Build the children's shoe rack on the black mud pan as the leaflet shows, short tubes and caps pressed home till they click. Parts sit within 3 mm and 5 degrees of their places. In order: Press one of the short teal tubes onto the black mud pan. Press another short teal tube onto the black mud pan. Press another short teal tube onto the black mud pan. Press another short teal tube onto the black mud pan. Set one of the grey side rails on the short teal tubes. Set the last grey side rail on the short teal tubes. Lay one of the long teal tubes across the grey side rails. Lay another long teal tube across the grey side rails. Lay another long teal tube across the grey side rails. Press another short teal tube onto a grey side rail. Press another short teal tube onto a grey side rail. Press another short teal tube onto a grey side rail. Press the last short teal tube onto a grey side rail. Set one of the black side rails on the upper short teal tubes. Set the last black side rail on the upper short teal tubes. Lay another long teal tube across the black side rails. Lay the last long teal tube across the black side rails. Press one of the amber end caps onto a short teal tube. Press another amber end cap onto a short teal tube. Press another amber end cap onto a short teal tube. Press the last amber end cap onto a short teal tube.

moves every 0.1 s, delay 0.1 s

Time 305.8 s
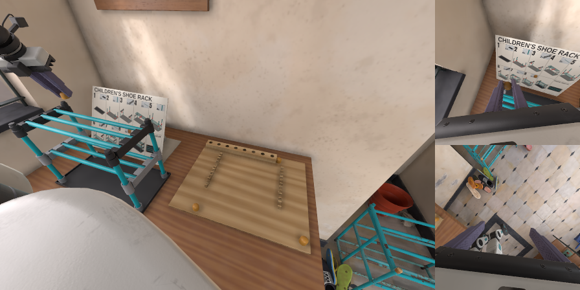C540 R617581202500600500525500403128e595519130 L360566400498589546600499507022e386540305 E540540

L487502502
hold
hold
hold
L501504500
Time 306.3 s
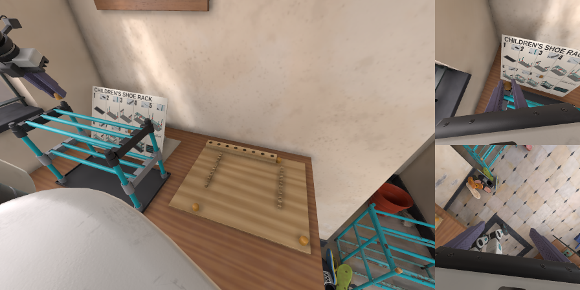C540 R617581202500600500525500403128e595519130 L355567401496588547600500507022e388539308 E540540

L501509501
L501510501
L501510500
L500510500
L500510500
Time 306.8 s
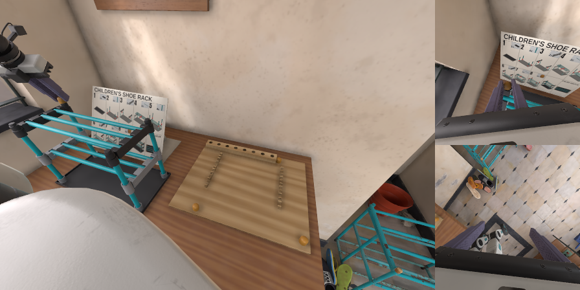C540 R617581202500600500525500403128e595519130 L355572401496588547600500508022e387540306 E540540

L500510499
L499513500
L498513500
hold
L497513501498500499500
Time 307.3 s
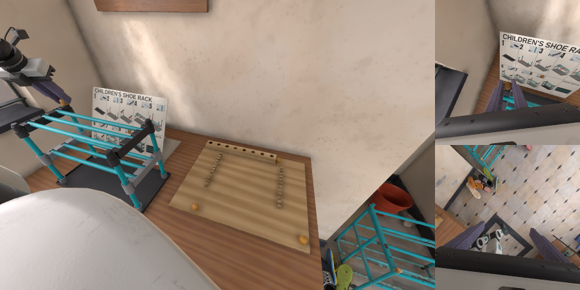C540 R617581202500600501525501403128e595520131 L356572402496587549600500507022e385541305 E540540

hold
L497512501
L498507501499500500500
L500501501500500500513
L500500501
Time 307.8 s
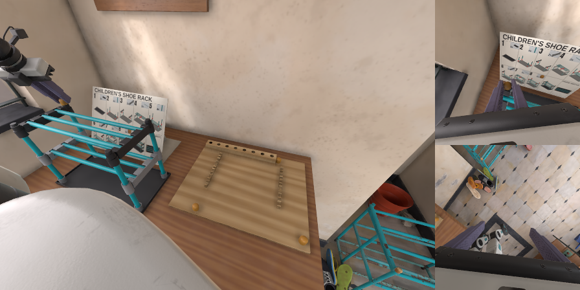C540 R617581202500600500525500403128e595519131 L356572401496587549600500507022e385541304 E540540

hold
hold
hold
hold
L500498500
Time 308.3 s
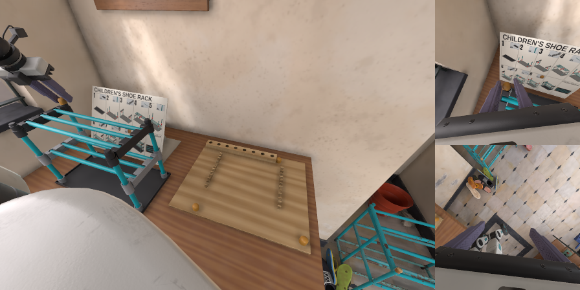C540 R617581202500600500525500403128e595519130 L356572401497587549600500507035e385541303 E540540

L500488500
L502478500
L513480499500502500500
L525487499500503501500
L536498498500504501500
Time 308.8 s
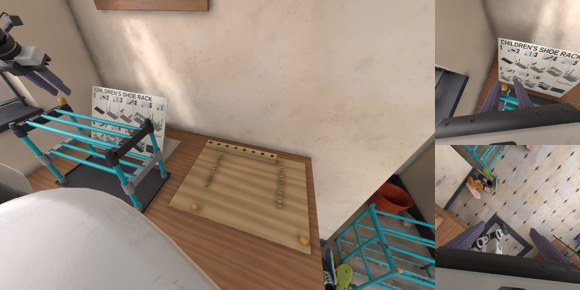C540 R617581202500600500525500403128e595519130 L360564401498587549600500505035e386539305 E540540

L546508497500506500500e493510487
L552513497499507499500e494510489
L555515497499507499500
L556516496499507499500
L556515496500507499500
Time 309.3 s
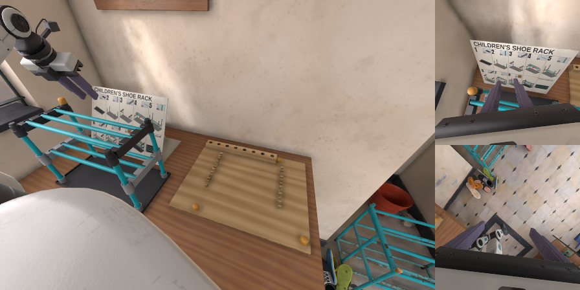C540 R617581202500600500525500403128e595519130 L386569399502587549600501494035e383543299 E540540

L555515496500507499500
L555514497499507499500
L555514496499507499500
L555515495500507499500
L554515493500507499500
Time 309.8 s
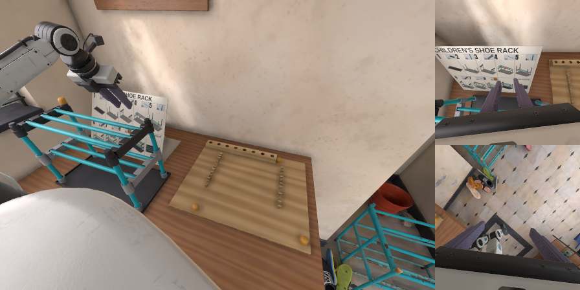C540 R617581202500600500525500403128e595519130 L416577397508587548598501482035e382543299 E540540

L554515492499507499500e507500511
L553515490499507499500
L553514489500507499500
L552515486500507500500
L552515485500508500500
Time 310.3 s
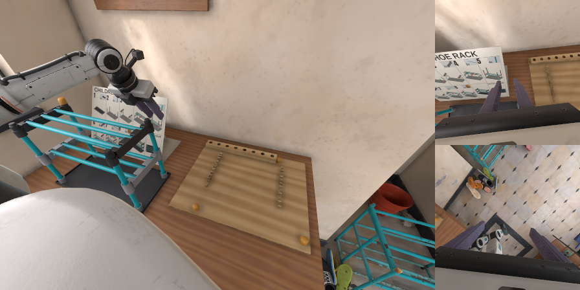C540 R617581202500600500525500403128e595519130 L446586391514588546595500470035e386542305 E540540

L551515484500508499500
L551515482499507499500
L550515480499507500500
L549515478500507500500
L549515477500507499500
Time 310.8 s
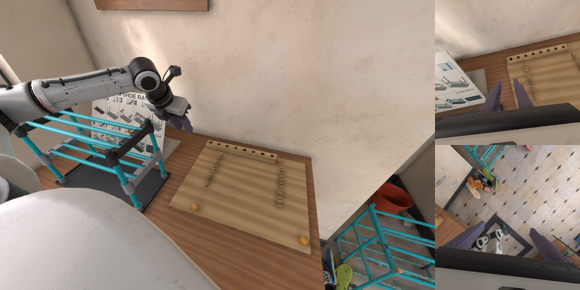C540 R617581202500600500525500403128e595519130 L474594381520588543590501457035e393539314 E540540

L548515475500507499500
L547515473500507500500e525497521
Re499496500 L546515472500507500500e527496521
L545515471499507500500e530498521
L544514470499508500500e532501520
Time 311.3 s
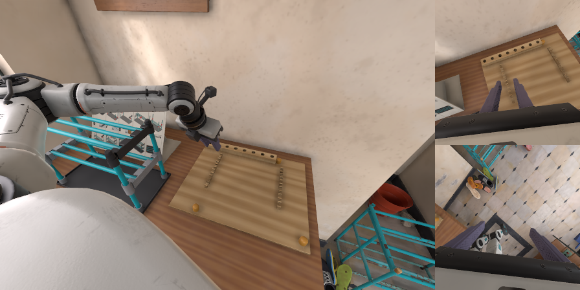C540 R617581202500600500525500403128e595519130 L500603366525588541584501446035e407539326 E540540

L543514468500507500500e534502519
L542515466500507499500e537503517
L541515464500507499500e539503515
L540515464500507500500
L539514463500507500500
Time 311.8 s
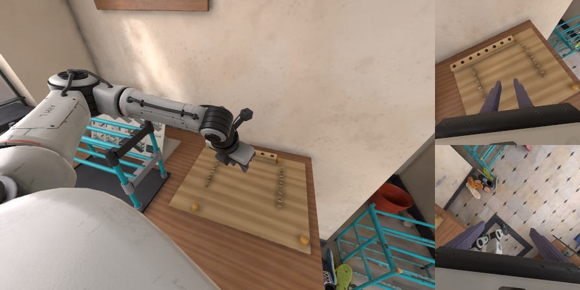C540 R617581202500600500525500403128e595519130 L523611347531588537576501435035e427539336 E540540

L538514462499507500500
L538514461499507500500
L538514461500507499500e549508501
L537514461500507499500e548507498
L537514461500506500500
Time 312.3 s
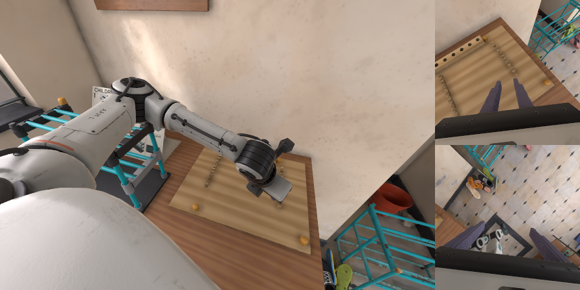C540 R617581202500600500525500403128e595519130 L544619326535588532567500426035e453544340 E540540

L536514462499506500500
L535513463499507500500
L531512467500506499500e538509487
L526512472500505499500
L520511480500504499500
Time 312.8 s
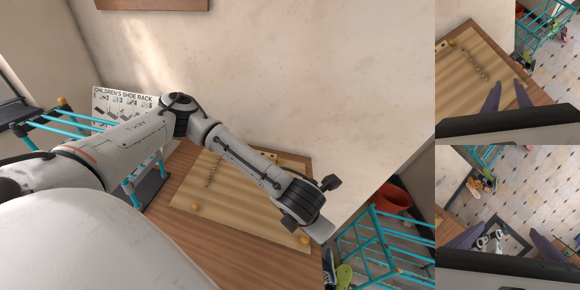C540 R617581202500600500525500403128e595519130 L562626306538588528559500419035e478550334 E540540

L513511486500503500500
L506507493
L502502498
hold
hold
L500509500
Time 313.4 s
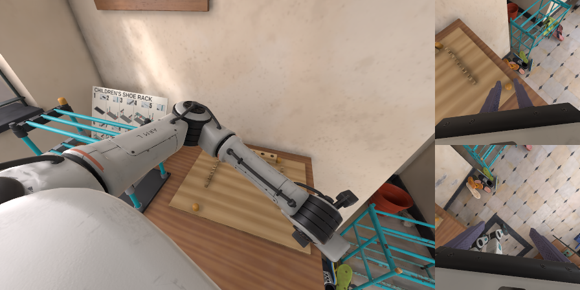C540 R617581202500600500525500403128e595519130 L567630301539588527556500417035e485554330 E540540

L500518501
L500519501
L500515500
L500512499
L500509500
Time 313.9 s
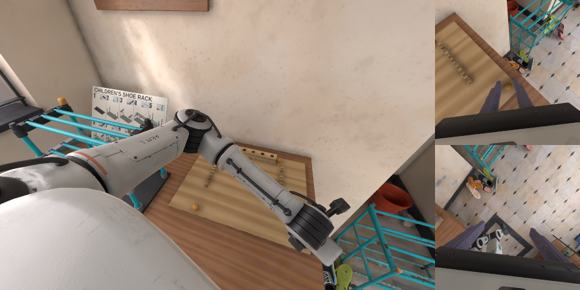C540 R617581202500600500525500403128e595519130 L567638301539588527556500417035e485558329 E540540

L500505500
L500502500
hold
L500500500500500500465
hold
hold
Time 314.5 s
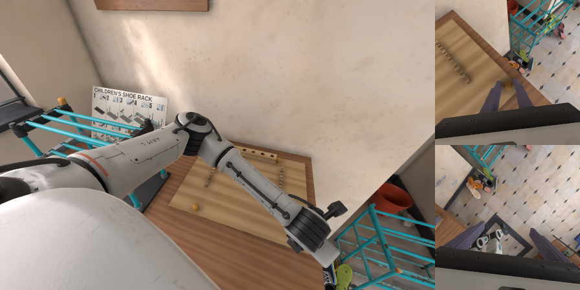C540 R617581202500600500525500403128e595519130 L567640301539588527556500417035e485560329 E540540

hold
hold
hold
L500498500e501495501
L500488500
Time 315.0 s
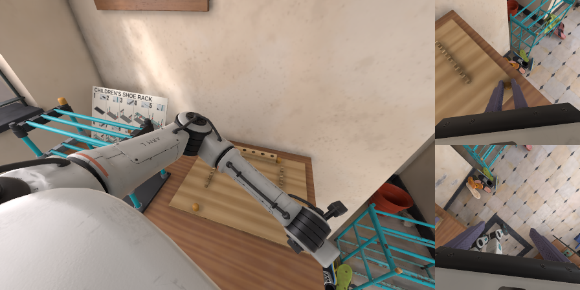C540 R617581202500600500525500403128e595519130 L567640301539588527556500417022e485560329 E540540

L500477500
L499466501499499500500
L497459501e497477506
L496452503500498500500e497472506
L494449504e494471506
